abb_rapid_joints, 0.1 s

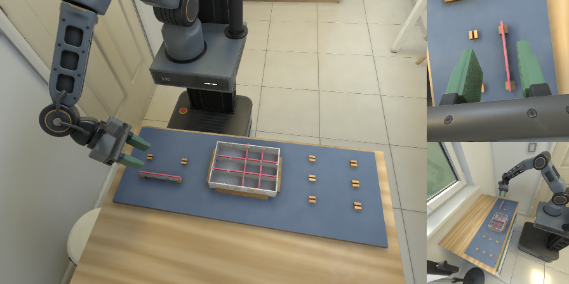R joints 10 38 89 -132 -74 -126, 556 47 141, -4 73 -68, 100 5 0, 40. Torso joints 419. Base. Camera 809 346 684, -50 -20 -84, -23 97 -9
MoveAbsJ [10.1,38.4,89.1,-132.1,-73.5,-126.2], vmax, fine, tool0;
g_MoveTo 40.3;
Set_torso [419.0];
Set_base [0.0,0.0,0.0];

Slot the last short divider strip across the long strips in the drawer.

MoveAbsJ [9.5,38.9,89.4,-131.7,-72.7,-126.3], vmax, fine, tool0;
g_MoveTo 18.3;
Set_base [0.1,0.0,0.0];
